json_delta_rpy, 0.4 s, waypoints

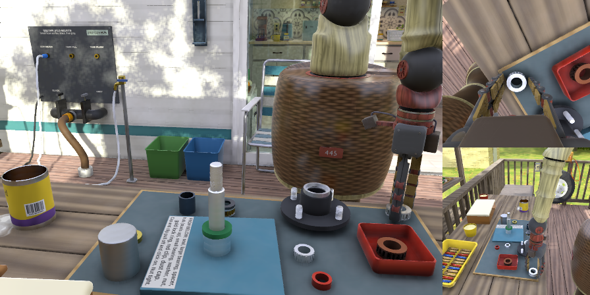R 399 142 36, 0 0 -100, 95 -32 0, 60. Camera 1137 -26 400, -90 -27 -34, -28 96 -1

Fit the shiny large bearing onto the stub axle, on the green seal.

{"arm": {"position": {"x": 0.3, "y": -0.2, "z": -0.4}, "grip": 0.27}}
